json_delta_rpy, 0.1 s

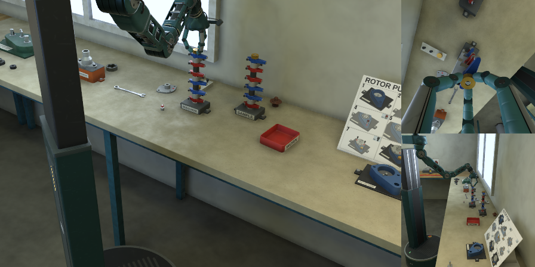R 505 375 277, 0 0 -100, -87 -50 0, 23, tips 0 -20 152, 17 10 152, -17 10 151. Base. Camera -298 -1302 1037, 38 76 -53, 90 -43 2

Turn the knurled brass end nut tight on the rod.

{"arm": {"rotation": {"roll": 0.2, "pitch": -0.1, "yaw": -10.7}, "grip": 0.05, "thumb": {"thumb_x": 0.0, "thumb_y": -5.6, "thumb_z": 3.8}, "index": {"index_x": 6.8, "index_y": 3.9, "index_z": 6.9}, "middle": {"middle_x": -6.8, "middle_y": 3.9, "middle_z": 6.8}}}
